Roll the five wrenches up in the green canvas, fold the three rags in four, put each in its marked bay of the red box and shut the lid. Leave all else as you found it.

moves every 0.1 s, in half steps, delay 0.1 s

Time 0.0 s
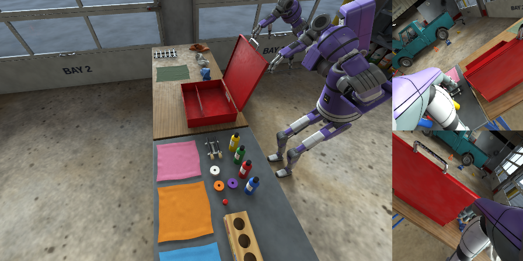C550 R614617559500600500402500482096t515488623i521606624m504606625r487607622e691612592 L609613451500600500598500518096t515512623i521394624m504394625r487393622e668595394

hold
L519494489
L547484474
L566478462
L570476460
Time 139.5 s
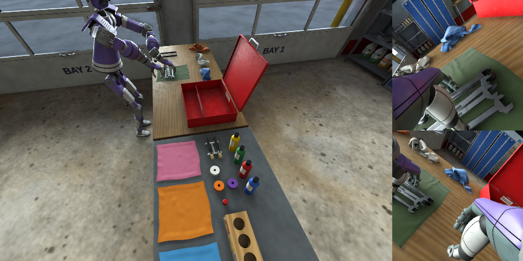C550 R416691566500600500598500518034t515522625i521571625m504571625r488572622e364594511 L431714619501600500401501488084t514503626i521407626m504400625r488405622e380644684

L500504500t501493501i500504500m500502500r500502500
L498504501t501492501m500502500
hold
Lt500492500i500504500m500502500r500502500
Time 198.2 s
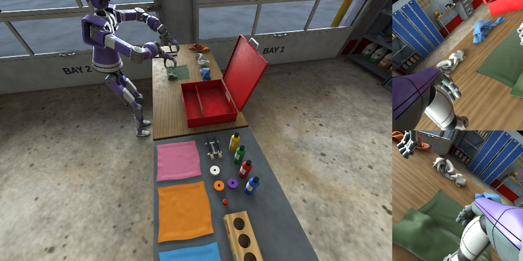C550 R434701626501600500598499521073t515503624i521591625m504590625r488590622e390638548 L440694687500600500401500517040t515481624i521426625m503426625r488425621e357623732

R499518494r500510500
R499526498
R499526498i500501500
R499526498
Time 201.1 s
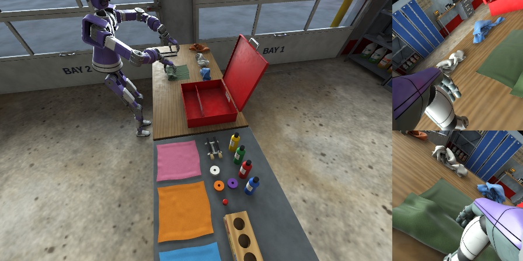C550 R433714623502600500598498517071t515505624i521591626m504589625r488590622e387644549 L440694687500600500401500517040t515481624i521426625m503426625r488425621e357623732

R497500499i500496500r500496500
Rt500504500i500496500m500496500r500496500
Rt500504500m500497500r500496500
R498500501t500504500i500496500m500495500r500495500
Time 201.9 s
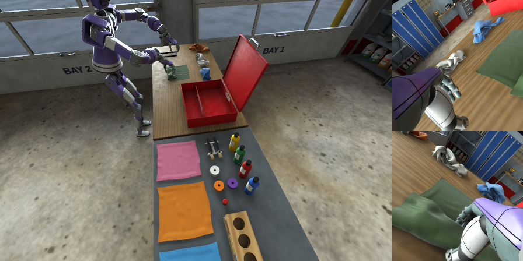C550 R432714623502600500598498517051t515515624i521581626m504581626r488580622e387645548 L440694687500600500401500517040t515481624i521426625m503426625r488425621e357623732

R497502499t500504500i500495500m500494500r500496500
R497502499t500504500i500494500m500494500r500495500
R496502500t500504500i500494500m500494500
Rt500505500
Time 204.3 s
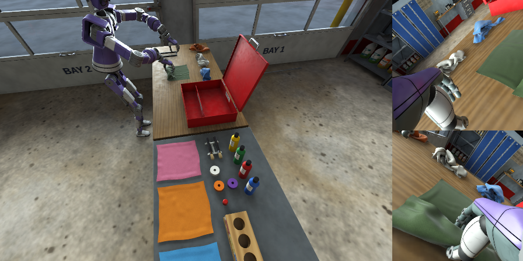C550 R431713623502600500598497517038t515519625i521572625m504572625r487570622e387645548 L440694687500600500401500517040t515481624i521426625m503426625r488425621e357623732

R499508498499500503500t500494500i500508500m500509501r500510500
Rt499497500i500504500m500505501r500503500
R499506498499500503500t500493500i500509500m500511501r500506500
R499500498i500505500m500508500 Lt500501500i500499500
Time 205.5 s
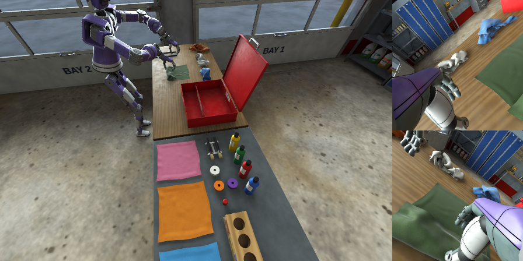C550 R433704622499600500599501517054t515512624i521581625m504582625r487582622e388640546 L442693677500600500400500502043t515482624i521424625m504424625r488423621e363626727

R555474490500506500500t500501500i500499500e514476508 L505502474500488500500
R555476490500506500500t500506500i500496500m500496500r500496500e512482509 L505500474500488500500
R555474490500504500500t500499500i500498500m500498500r500498500e512484512 L503500475500488500500
R551474492500504500500t500503500r500498500e510484513 L504500476500490500500
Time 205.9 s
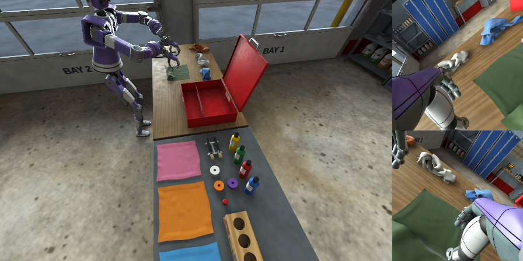C550 R445698619498600500599502513045t515518624i521578625m504579625r487578622e391636547 L443694671500600500400500492043t515482624i521424625m504424625r488423621e367627723

R530486496t500510498i500494499m500497499e505490509 L502502485500494500500
R511496498t500499500i500499500m500498500
hold
hold
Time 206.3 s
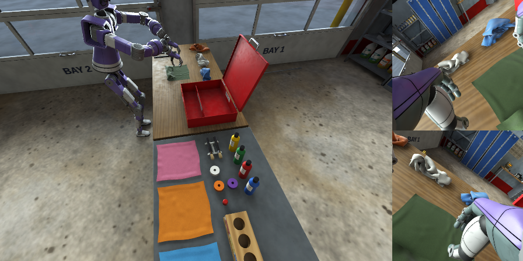C550 R451695619498600500599502512039t515522624i521574625m504577625r487577622e392633549 L443694668500600500401500488043t515482624i521424625m504424625r488423621e369628720

hold
hold
B505495502
B512488506
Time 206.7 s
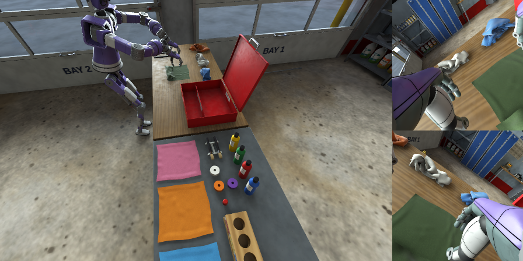C550 R451695619498600500599502512043t515518624i521576625m504577625r487577622e392633549 L443694668500600500401500488043t515482624i521424625m504424625r488423621e369628720

B520480510
B526474512
B529472513
B528472512
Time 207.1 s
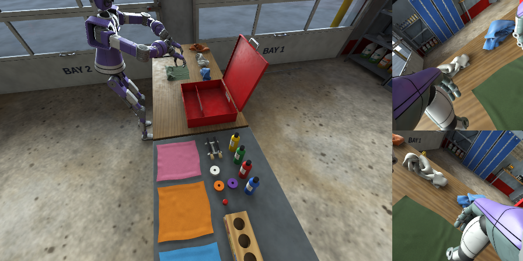C550 R461695615498600500599502515044t515518624i521576625m504577625r487577622e403633545 L453694664500600500401500485043t515482624i521424625m504424625r488423621e375628715

B523477510
L497498502 B516483508
R497498502 B508492505
hold
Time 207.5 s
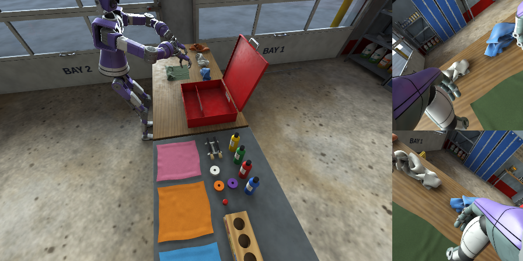C550 R472695611498600500598502518044t515518624i521576625m504577625r487577622e417633538 L462694660500600500402500483043t515482624i521424625m504424625r488423621e384628708

hold
hold
hold
hold
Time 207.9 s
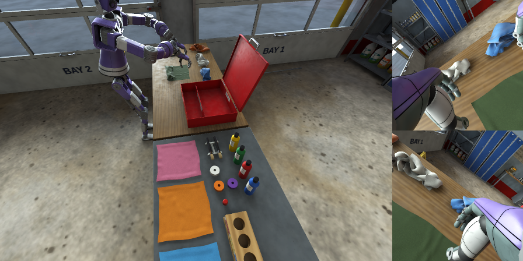C550 R472695612498600500598502518044t515518624i521576625m504577625r487577622e418633539 L461693661500600500402500482043t515482624i521424625m504424625r488423621e384628708

hold
hold
R501514490 L504516488
R504530479501500497500 L512532477501500497500
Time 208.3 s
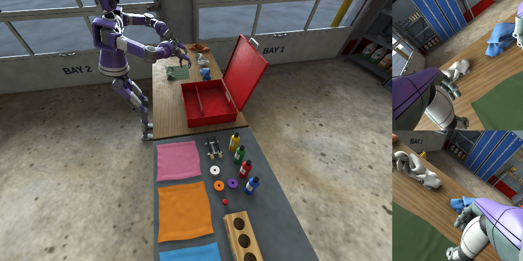C550 R472695611499600500598501518044t515518624i521576625m504577625r487577622e418633538 L462694661500600500402500482043t515482624i521424625m504424625r488423621e384628708

R507536473500500496500 L515540470
R505534474500500496500 L515538470
R504532476502500496500 L514536473501500497500
R503532475 L513538476
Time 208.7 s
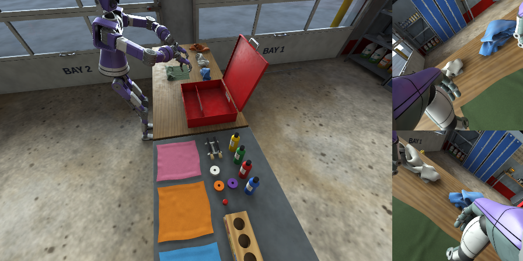C550 R473703606501600500598499518044t515518624i521576625m504577625r487577622e416637536 L465702654501600500402501482043t515482624i521424625m504423625r488423621e387633702

R502528485501500497500 L507532484
R501526497 L501526495
R498526501 L500524500
R500522500 L500524500e501506495
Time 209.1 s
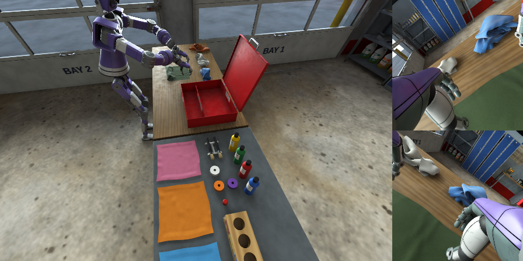C550 R474709603503600501598497518044t515518624i521576625m504577625r487577622e414640534 L466709651502600501402502482043t515482624i521424625m504423625r488423621e389638697

R500524500 L500524500
R500524500e501504509 L500522500
R500514500e501500506 L498514501
hold
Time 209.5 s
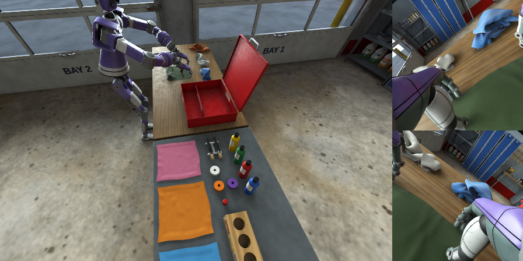C550 R474714603503600501598497518044t515517624i521576625m504577625r487577622e413642535 L466714651502600501402502482043t515482624i521424625m504423625r488423621e389640696

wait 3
R500504500 L500502500
R500506500 L500506500t500501500
R500506500 L500508500
R500508500t500499501 L500510500
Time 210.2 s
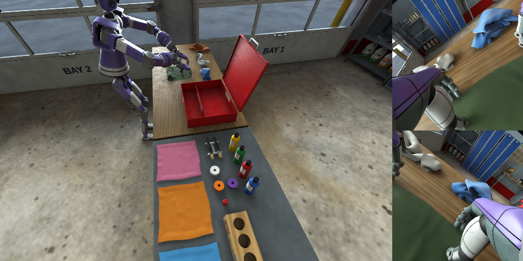C550 R474714603503600501598497518044t515518624i521576625m504577625r487577622e413642536 L466714651502600500402502482043t515482624i521424625m504424625r488423621e389640695

Lt501501501
L501508502
hold
Rt501501500i500499500m500498500r500498500 Lt501499500i500502500m500502500r500502500
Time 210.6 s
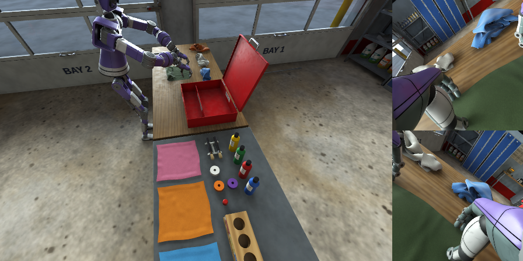C550 R473714603502600501598498518043t514518625i521576625m504577625r487577622e413642536 L466714651502600500402502482044t514483624i521424625m504424625r488423621e389640695

Rt501506499i500497500r500494500 Lt501493499i500504499r500506500
Rt501511498i500494499m500497499 L500508500t501486498i500507499m500504499r500506500
R502506499t501514498i500493499m500497499r500495500 L500506500t502482497i500509499m500505499r500505500
Rt501514497i500494499m500496499 Lt502482496i500509499m500505499r500503500
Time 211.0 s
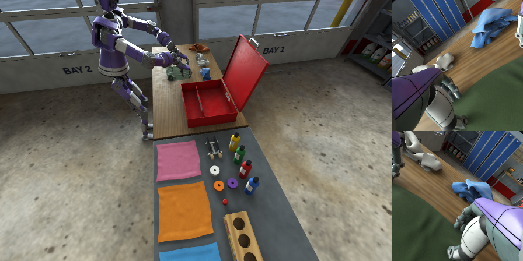C550 R473714603502600501598498518035t515522624i521571625m504574625r487572622e413642536 L466715651502600500402502482033t515476624i521430624m504427625r488429621e389640695

Rt501514497i500494499m500495499r500497500 Lm500505499r500504500
Rt501508499m500497500r500497500 L501504502t500497500m500503500r500505500
R502506499t500500501i500499501r500497500 L499506503t499504502i500500501m500502501r500505500
Rt500497502m500499501r500497500 L498506501t499506503i500499501
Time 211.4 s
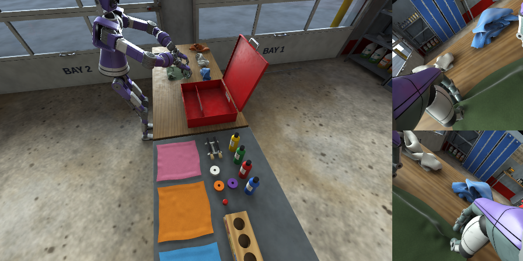C550 R474715603503600501598497518017t516535622i521565624m504569624r488568622e413642536 L466715651502600500402502482013t516463621i521437624m504432624r488434621e389640695

R500508500t500496502r500497500 L498508501500500500500t499505502m500501501r500503500
Rm500498500r500497500 Lr500503500
Rm500498500r500497500 L498510501t500504501m500501500
Rt500496501
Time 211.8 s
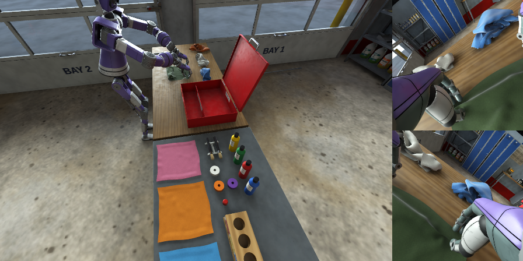C550 R474715603503600501598497518017t516534623i521565625m504568625r488564622e413642536 L466715651503600500402503482016t516466623i521436624m504433625r488438621e389640695

Rt500494501i500502500m500500501r500501500 Lt500505502i500498501m500500501r500498500
Rt500491502i500504501m500502501r500505500 Lt499508502i500495501m500497501r500494500
Rt499490502i500505501m500503501r500508500 Lt499510502i500494501m500496501r500491500
R497508499t499489502 L498510501t499511501i500494500
Rt499488501i500505500m500503500 Lt500512501i500495500m500496500
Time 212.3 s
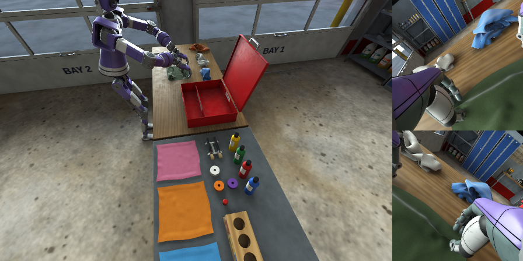C550 R474714603503600501598497518020t515532623i521567625m504568625r488568622e413642536 L466715651503600500402503482020t515468623i521433625m504432625r488433621e389640695

Rt500488501i500504500m500503500 L498508501t500512501
R499508498t500488501i500504500m500503500 Lt500511502i500497501
Rt500495501i500499500m500499500r500498500 Lt500505502i500500501m500501501r500502500
Rt500505500i500496500r500495500 Lt500498500i500502500m500501500r500504500
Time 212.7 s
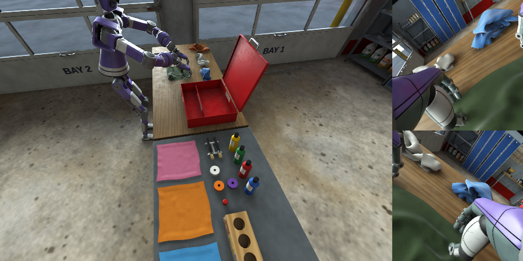C550 R474714603503600501598497518031t515525623i521571625m504571625r487571622e413642536 L466715651503600500402503482031t515475623i521429625m504429625r488429621e389640695

Rt501515497i500491498m500495499r500495500 Lt501487497i500508498m500504499r500504500
Rt502523494i499487497m500493498 Lt502478494i499513497m500507498r500504500
Rt502520494i499489497m500493498r500498500 Lt502479494i499511497
Rt501513496i500492498m500495499r500497500 Lt501486496i500509498m500505499r500503500
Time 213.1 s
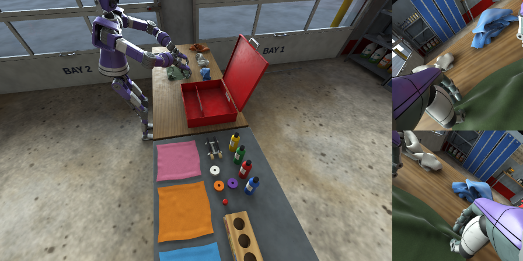C550 R473715603503600501598497518012t516537621i521563623m504566624r488566622e413642536 L466715651502600500402503483014t516464621i521436624m504433624r488434621e389640695

R499506498t500503500i500497500r500496500 L498506501t500497499i500504499m500503500r500504500
R499508498t500498501i500499500m500499501r500496500 L498508501t499503502i500501501m500501501r500504500
Rt499495503i500500501r500496500 Lt499505503i500500501r500503500
Rt499493503i500501501m500500502 L500510500t499507503i500499501r500503500
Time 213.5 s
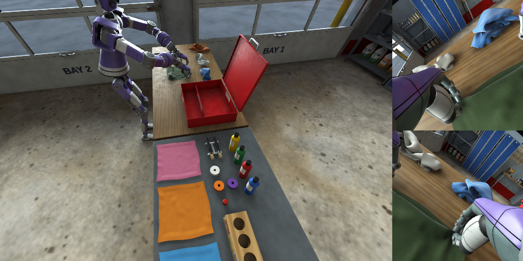C550 R474715603503600501598497518000t517545620i521559623m504561623r488562622e413642536 L466715651503600500402503482000t517455619i521441623m504438623r488438621e389641695

R499510498t499493502i500502501m500501501r500498500 Li500498501m500500501r500503500
R497512499t500495501i500502501m500501501r500498500 Lt500505502
Rt500496502 Lt500505502i500497501m500499502
Rt500495502i500503501m500502501r500501500 Lt499506502i500496501m500498501r500499500
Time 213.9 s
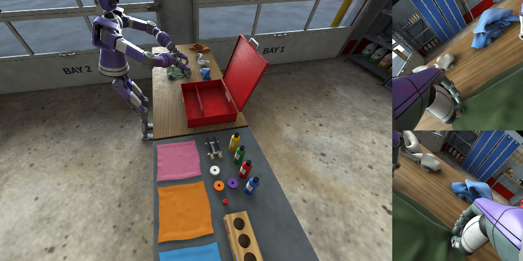C550 R474715603503600501598496518005t516540622i521558623m504560624r488559622e413642536 L466715651503600500402503482004t516459622i521442624m504439623r488441621e389641695

R499510498t499492503i500505502m500503502r500504500 Lt499509502i500495501m500497501r500496500
Rt499490502m500504501r500506500 L497510499t499511502m500496501r500494500
Rt499492502i501503501m500502501r500503500 Lt499509503i501498502m500498502r500497500
R497510499t499492502i501503501m500501501 L498510501t499509503i501498502
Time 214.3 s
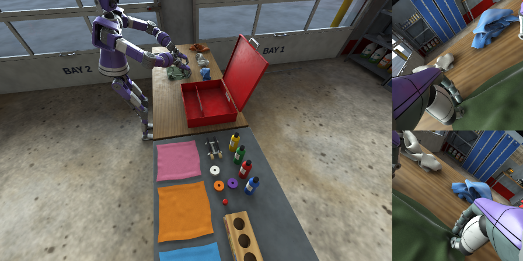C550 R474715603503600501598497518009t515537623i520560625m504562624r488563622e413642536 L466715651503600500402503482009t515463622i521438624m504438624r488437621e389641695

Rt500492502 L498510501t500503501i500498500m500499501r500504500
Rt500491502i500503501 L498510501t500496499i500502499m500501500r500506500
R499510498t500495502i500500501m500498501r500498500 Lt501493499i500504499m500502500
Rt500501500i500499500m500499500r500495500 L498508501t501489497i500507498m500503499
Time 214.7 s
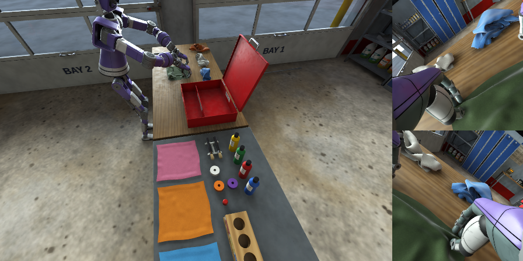C550 R474714603503600501598497518013t515534623i521562625m504562625r488563622e413642536 L466715651503600500402503482008t515462623i521439625m504439624r488442622e389640695

R497510499t501511497i500493498m500497499r500495500 Lt501487495i499507497m500504499
R497510499t502520493i499488496m500494498r500496500 Lt500493498i500504499r500501500
R499508498t502515494i499491497m500496498 Lt500498500i500502500m500500501
Rt501508497i499495498r500498500 L498508501t500499500i500501500
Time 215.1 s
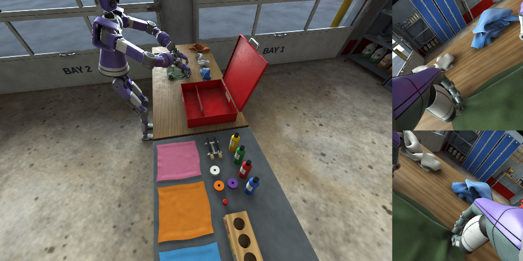C550 R474715603503600501598497518000t516543621i521556624m504557624r488557622e413642536 L466715651503600500402503482000t516456622i521443624m504443623r488443621e389641695

R499508498t501504499i500497499m500499500 Lt500501500i500501500r500501500
Rt500501500i500498500m500501501 Lt500502501i500500501
R499510498t500500501i500499500 L500510500t500503501r500501500
Rt500498501i500500501r500499500 Lt500504501i500498500m500498501
Rt500500501i500499500 Li500498500m500499501r500501500
Rt500503499i500498499m500499500r500499500 Lt500504501r500499500
R499512498t501506498i500496499m500498500r500499500 Lt499505502i500499501m500500501r500498500
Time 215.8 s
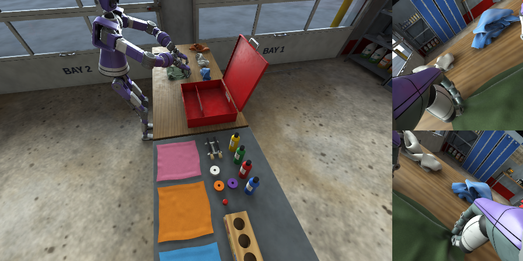C550 R474715603503600501598496518000t516542623i521556624m504558624r488555622e413642536 L466715651503600500402503482001t516458622i521443624m504442624r488445621e389641695

Rt502513495i500492497m500496499 Lt500502501i500498501m500498501r500499500
R499510498t502517492i499489496m500495498 Lt501493498i500504499m500501500r500501500
Rr500499500 Lt502483493i499509496m500504498
Rt502517492 L498510501t502481491i499511495m500505498
Rt502518492i500489496 Lr500501500
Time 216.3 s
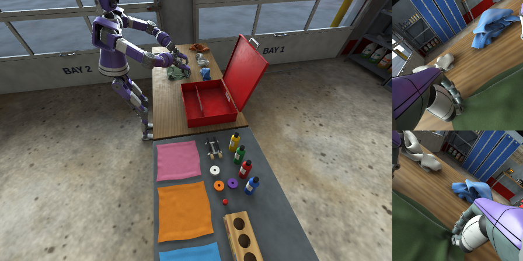C550 R474715603503600501598497518000t515543622i520556624m504556624r488554622e413643536 L466715651503600500402503482000t516456622i521443624m504444624r488445621e389641695

Ri500488496m500496499 Lt502483492i500511496
hold
Rt502519492m500495499r500499500
R499510498i500488495m501495498 Li499512496
Ri500487495r500499500
Rt502520491r500499500 Lm500504499
